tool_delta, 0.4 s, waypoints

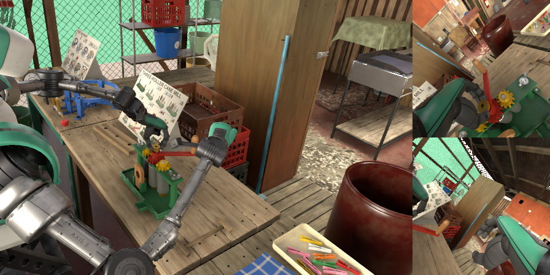R 78 528 894, 14 79 59, 18 -61 77, 36, tips 15 21 124, 23 72 126, 7 72 125, -10 40 66, -21 39 60. L -130 635 1031, 0 100 0, -87 0 -49, 21, tips 16 -27 124, 24 -63 125, 6 -64 126, -10 -43 56, -22 -42 51. Base. Camera 840, 4 49 87, 100 -8 0

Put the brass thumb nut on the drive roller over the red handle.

R500500499500500500501t500501500i500500500m500501500r500500499l499500499 L501503499502500596485t501482495i498508497m500509496r500500500l501500500
